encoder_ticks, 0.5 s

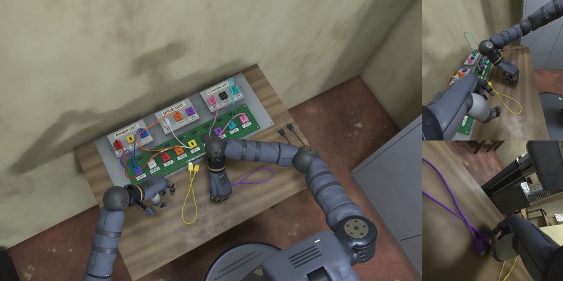R joints 60 15 -70 80 99 -101 -120, 426 5 15, 0 27 -96, -100 1 0, 8, tips 15 31 124, 15 64 125, 6 44 74, -10 40 66, -22 39 59. L joints 63 58 -53 105 110 -77 -10, 456 180 181, -34 -19 -92, -50 86 1, 16, tips 15 -25 124, 15 -69 126, 6 -43 74, -10 -40 66, -22 -39 59. Torso joints 662. Base. Camera 152 223 1489, 30 -19 -94, -47 -88 3
2731,2215,1257,2961,3177,896,683,8,15,31,124,15,64,125,6,44,74,-10,40,66,-22,39,59,2770,2706,1446,3245,3298,1176,1937,16,15,-25,124,15,-69,126,6,-43,74,-10,-40,66,-22,-39,59,662,0,0,2048

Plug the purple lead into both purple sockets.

2731,2215,1258,2962,3178,896,683,1,15,37,124,15,60,125,6,43,74,-10,41,66,-21,39,59,2770,2706,1446,3245,3298,1177,1937,16,15,-25,124,15,-69,125,6,-43,74,-10,-40,66,-21,-40,59,662,0,0,2048
